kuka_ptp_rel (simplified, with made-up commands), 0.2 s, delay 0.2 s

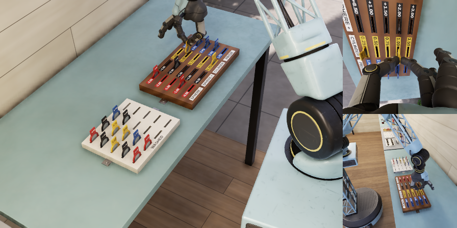R joints 36 42 -12 96 18 39 -50, 596 -501 94, 11 -2 -99, 98 -14 11, 0, tips 0 -12 175, 30 95 176, 0 10 177, -30 98 175. Torso joints 541. Camera 69 738 996, 32 -65 -69, -91 -41 -4

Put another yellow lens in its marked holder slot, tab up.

PTP_REL {A1 0.17, A2 0.73, A3 0.25, A4 -0.08, A5 0.14, A6 -0.65, A7 -0.13}
